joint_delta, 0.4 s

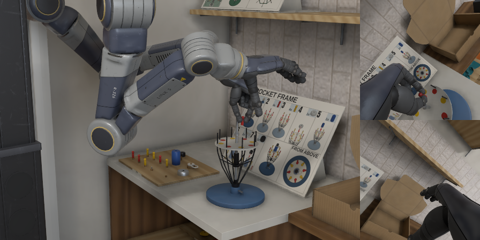R joints -74 15 135 137 45 -78 -46, 381 -360 377, 57 -10 -82, 81 -14 58, 96, tips 15 -12 123, 21 106 124, 4 106 125, -13 107 122, -28 104 102. L joints -5 50 -57 75 20 -74 37, 527 -116 253, 0 0 -100, -90 43 0, 0, tips 15 -37 123, 17 -53 126, 6 -45 63, -10 -43 56, -22 -42 51. Torso joints 715. Base. Camera -487 -1110 597, 60 76 -24, 78 -62 0

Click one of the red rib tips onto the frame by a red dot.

R500500501501501499500500 L439527517384496564514501t503487495i502514494m500500500r500500500l500500500 B500500500
